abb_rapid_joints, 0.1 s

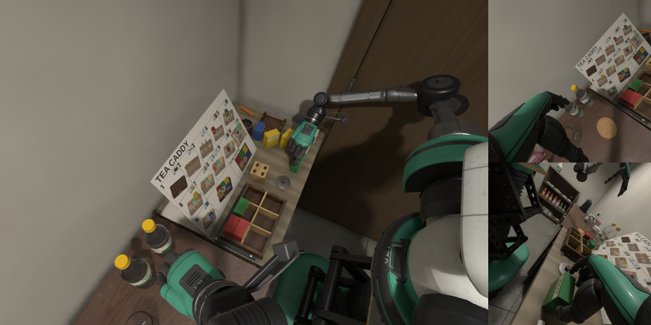R joints 18 87 -37 95 137 -64 -99, 365 -365 70, 2 17 -98, 11 98 17, 45, tips 15 5 124, 15 88 125, 6 43 74, -10 40 66, -21 39 59. L joints 62 54 -23 127 70 -104 35, 430 204 356, 0 0 -100, -96 27 0, 96, tips 15 12 123, 21 -106 124, 4 -106 125, -13 -107 122, -28 -104 102. Torso joints 283. Base. Camera 346 254 848, 21 -53 -82, -90 -42 4
T_ROB_R: MoveAbsJ [17.7,87.5,-36.9,95.4,136.9,-64.2,-99.1], vmax, fine, tool0;
T_ROB_R: g_MoveTo 45.4;
T_ROB_R: Set_thumb [14.8,5.3,124.1];
T_ROB_R: Set_index [15.0,88.2,125.5];
T_ROB_R: Set_middle [6.0,43.2,74.5];
T_ROB_R: Set_ring [-9.6,39.8,65.6];
T_ROB_R: Set_little [-21.2,38.9,59.5];
T_ROB_L: MoveAbsJ [61.8,53.7,-22.9,126.5,69.7,-104.2,34.6], vmax, fine, tool0;
T_ROB_L: g_MoveTo 96.0;
T_ROB_L: Set_thumb [15.1,12.0,123.1];
T_ROB_L: Set_index [21.1,-105.7,124.2];
T_ROB_L: Set_middle [4.0,-106.2,125.3];
T_ROB_L: Set_ring [-12.5,-106.9,121.5];
T_ROB_L: Set_little [-28.1,-104.4,102.2];
Set_torso [282.8];
Set_base [0.0,0.0,0.0];

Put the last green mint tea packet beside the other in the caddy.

T_ROB_R: MoveAbsJ [17.6,87.1,-36.9,95.1,136.6,-64.1,-99.2], vmax, fine, tool0;
T_ROB_R: g_MoveTo 44.7;
T_ROB_R: Set_thumb [14.9,7.7,124.1];
T_ROB_R: Set_index [15.0,87.3,125.5];
T_ROB_R: Set_middle [5.7,43.3,73.9];
T_ROB_R: Set_ring [-9.7,39.9,65.4];
T_ROB_R: Set_little [-20.9,38.9,59.5];
Set_base [0.0,0.1,0.0];
